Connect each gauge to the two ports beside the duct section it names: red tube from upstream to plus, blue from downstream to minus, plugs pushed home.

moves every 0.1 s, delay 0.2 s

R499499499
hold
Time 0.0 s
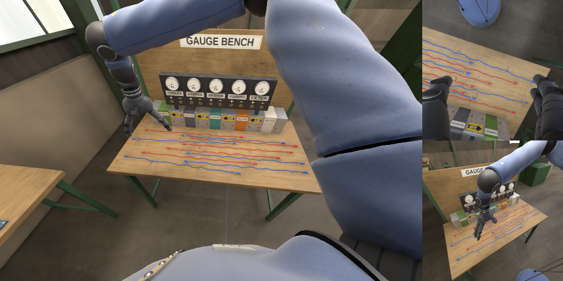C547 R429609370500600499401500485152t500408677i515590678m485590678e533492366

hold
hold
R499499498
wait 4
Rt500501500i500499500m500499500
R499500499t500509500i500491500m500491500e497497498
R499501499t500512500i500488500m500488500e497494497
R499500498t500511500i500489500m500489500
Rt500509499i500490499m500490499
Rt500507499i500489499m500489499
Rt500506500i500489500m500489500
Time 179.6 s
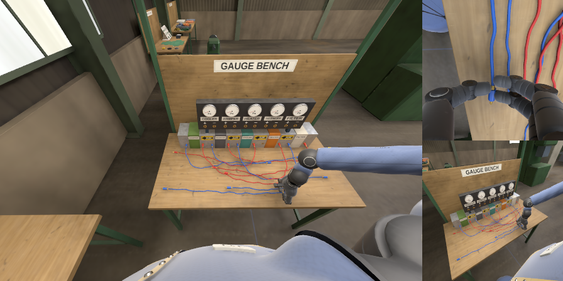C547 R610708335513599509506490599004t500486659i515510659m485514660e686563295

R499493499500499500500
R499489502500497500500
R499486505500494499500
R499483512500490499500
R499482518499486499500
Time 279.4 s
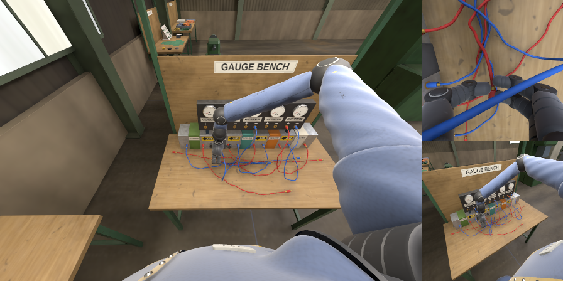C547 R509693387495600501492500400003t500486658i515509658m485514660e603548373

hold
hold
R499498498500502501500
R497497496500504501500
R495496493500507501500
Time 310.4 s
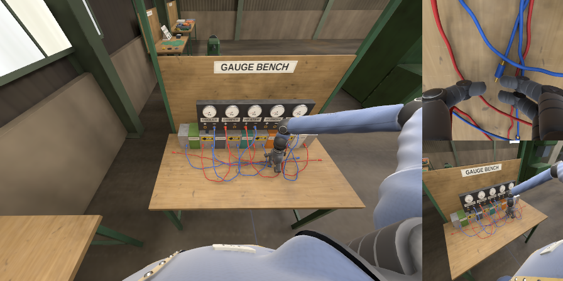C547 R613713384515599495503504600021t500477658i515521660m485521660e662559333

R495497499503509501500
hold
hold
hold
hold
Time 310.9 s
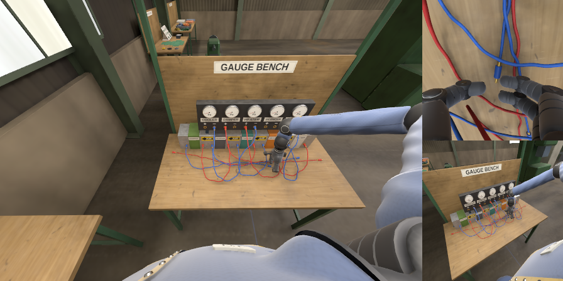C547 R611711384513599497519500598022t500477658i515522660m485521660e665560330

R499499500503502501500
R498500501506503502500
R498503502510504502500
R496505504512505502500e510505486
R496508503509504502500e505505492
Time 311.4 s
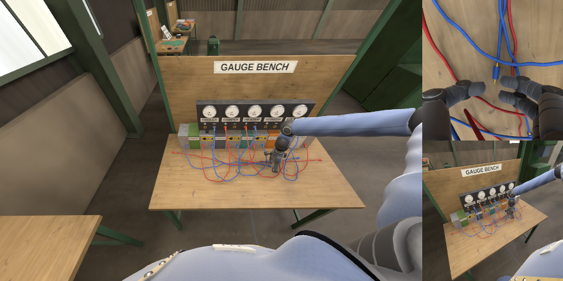C547 R611712385511599503522495597022t500477658i515522660m485522660e667560327

R496510502505502501500
R492508502
R488504502
R486501503501500500500
R486501502t500504500i500497500m500497500
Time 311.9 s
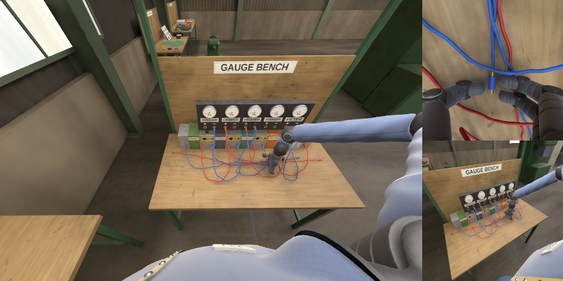C547 R608717388509599513527485595022t500477658i515522660m485522660e668563325

R489500501i500498499m500498499
R493500501t500506498i500495498m500495498
Rt500509496i500493496m500493496
Rt500509496i500492497m500492497
Rt500505498i500494498m500495498
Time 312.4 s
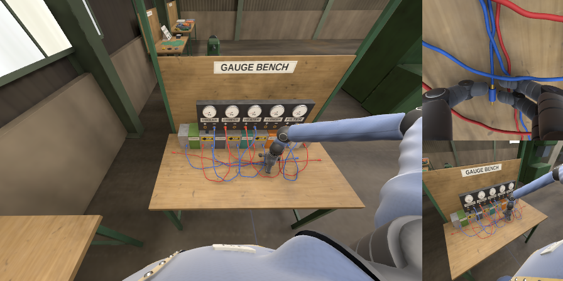C547 R603718389509599514527484595012t500483656i515518658m485517658e665564329

Rt500505498i500495499m500494498
Rt500506498i500496500m500493498
R499496499m500492498
R499492499t500507497i500496499
R499487499t500508497i500495499m500491497
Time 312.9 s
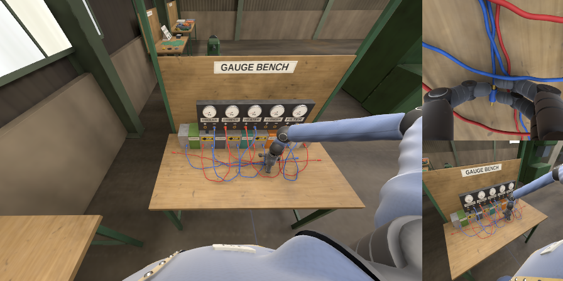C547 R603718389509599514527484595005t500486656i515512657m485516659e665564329

R499484499t500508496m500490496e503492498
R499483499t500509495i500495498
R499485499i500495498m500489496
R499491498t500510495
hold
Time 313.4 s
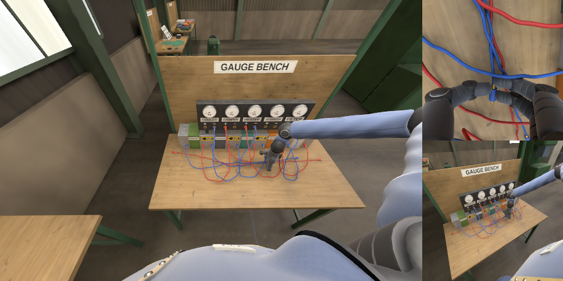C547 R603711389509599514527484595004t500487658i515511658m485515660e667560327

Ri500494497
hold
R499498499
R499496498
R499492498
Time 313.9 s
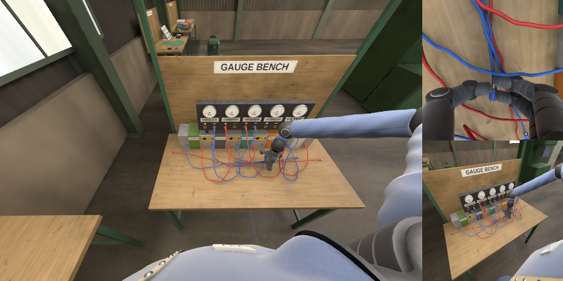C547 R603710389509599514527484595003t500487659i515510659m485515661e667560327

R498485496
R498478494500499500500
R498470491e508488490
R497463488499498500500e509484489
R495456487499496500500e511483486
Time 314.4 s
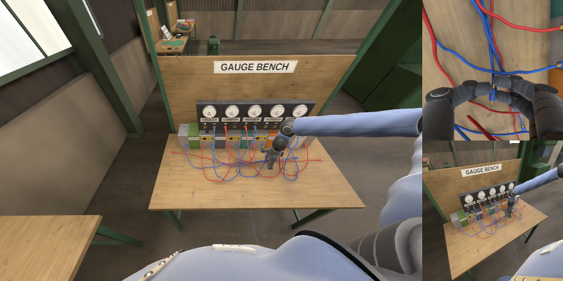C547 R602703387509599514526484595003t500487659i515510659m485515661e669558325

R494452485499494499500t500511493m500488494e512483485
R491450482499492499500
R488453479498489499500
R482458477498485499500
R476464475498482498500
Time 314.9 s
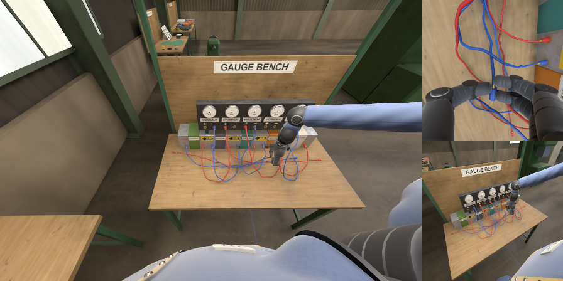C547 R599677378508599514513485598003t500487659i515510659m485515661e676548315

R468472474497478498500e494489509
R461479474497476497500e490490516
R456485477498474497500e484494524
R454488481498473497500e478494530
R452489489497473497500e474492535
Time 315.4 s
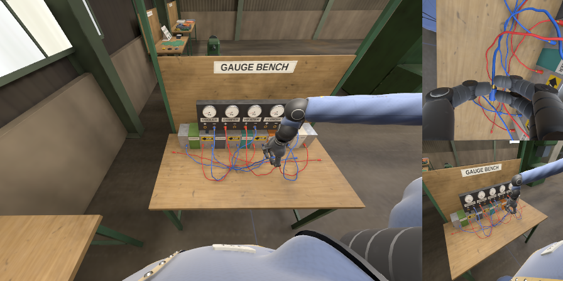C547 R584664367506599514477488597003t500487659i515510659m485515661e674543319

R452490496498473497500e471492536
R456491506499473497500e471492533
R462493515499473497500e473494528
R470493526499473497500e479495521
R478495535500474497500e484496515
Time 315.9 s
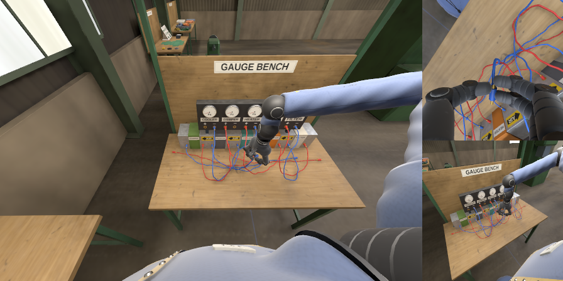C547 R560659365504599514432493573003t500487659i515510659m485515661e658538338

R486497542500474498500e488498510
R490497546501475498500e490499508
R491498546502477498500e490500508
R490500543502479498500e488501509
R489501540501483498500
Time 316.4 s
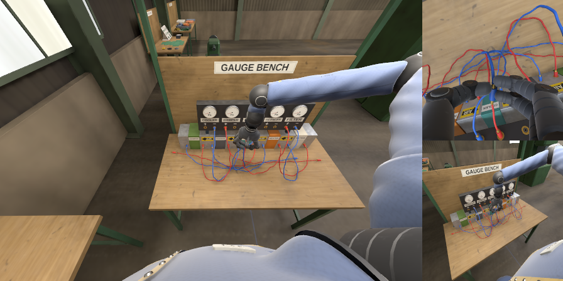C547 R551658387502599515406497533003t500487659i515510659m485515661e647536348

R488501536502487499500
R487503532502490500500
R489504528501492499500
R491503522501493499500e488502509
R492501516502495500500e493500505
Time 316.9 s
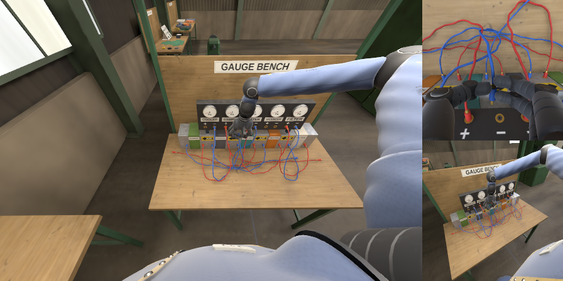C547 R545659407500599516400499506003t500487659i515510659m485515661e639535354

R495500509501497500500
R497500504
R498498501501500500500
hold
hold
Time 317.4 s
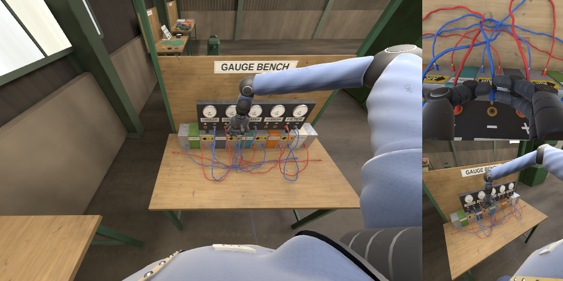C547 R542661414500599517400500499003t500487659i515510659m485515661e633536358

hold
R499499503500499500500
R498499507
R498499508500499500500
R498499508500498500500
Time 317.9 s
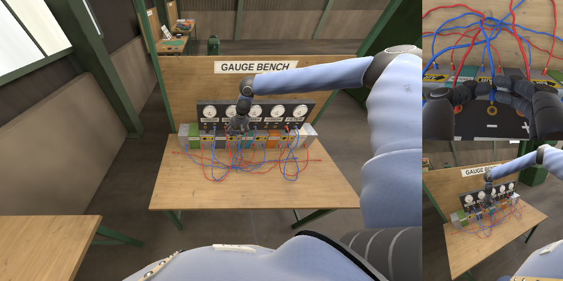C547 R542661416500598518400500498003t500487659i515510659m485515661e633536358

R499498507
R499498505501500500500
R499497504
R499497503
R499496502
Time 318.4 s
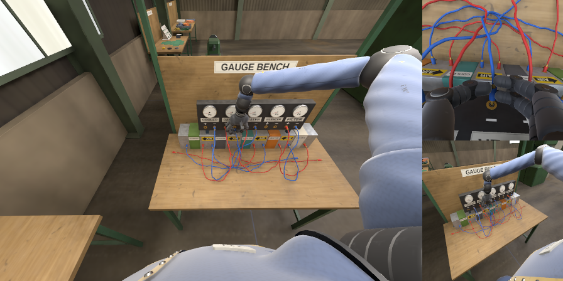C547 R542661420499598518400500497003t500487659i515510659m485515661e632536359

R499495502
R499495503
R499495503
hold
hold
